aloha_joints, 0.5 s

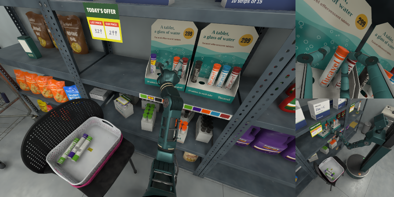R joints 4 32 107 36 -44 58, 725 -41 540, 91 -34 23, -35 -94 1, 41, tips 0 -49 156, 17 10 154, -15 9 152. Torso joints 310. Base. Head 9 43. Camera 112 13 851, 73 12 -68, 16 -99 0
[0.068, 0.559, 1.859, 0.621, -0.760, 1.006, 0.28, 0.000, -0.049, 0.156, 0.017, 0.010, 0.154, -0.015, 0.009, 0.152, 0.310, 0.000, 0.000, 0.000, 0.161, 0.742]

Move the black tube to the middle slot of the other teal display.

[0.056, 0.495, 1.966, 0.578, -0.795, 1.058, 0.28, 0.000, -0.049, 0.155, 0.017, 0.010, 0.154, -0.016, 0.009, 0.152, 0.310, 0.000, 0.000, 0.000, 0.160, 0.743]
